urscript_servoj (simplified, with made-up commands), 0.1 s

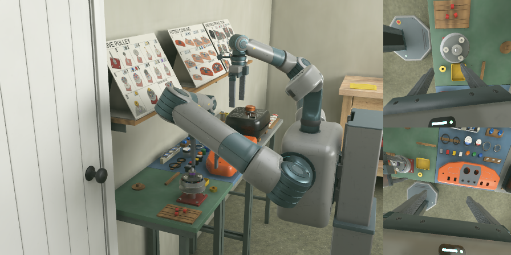R joints 149 63 -113 108 -56 111 -133, 432 -404 1154, 0 0 -100, 0 -100 0, 128. L joints 117 -2 -103 97 -64 74 9, 479 -138 943, 0 0 -100, 99 12 0, 86. Torso joints 579. Camera -115 1371 1632, 38 -87 -31, -92 -40 0
right: servoj([2.5991, 1.0938, -1.9692, 1.8868, -0.9702, 1.9317, -2.3300])
right: rq_move(0)
left: servoj([2.0370, -0.0317, -1.8003, 1.6866, -1.1218, 1.2971, 0.1529])
left: rq_move(84)
set_torso([0.579])

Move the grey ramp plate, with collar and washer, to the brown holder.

left: servoj([1.9689, 0.0419, -1.7227, 1.7068, -1.1906, 1.3937, -0.4592])
left: rq_move(68)
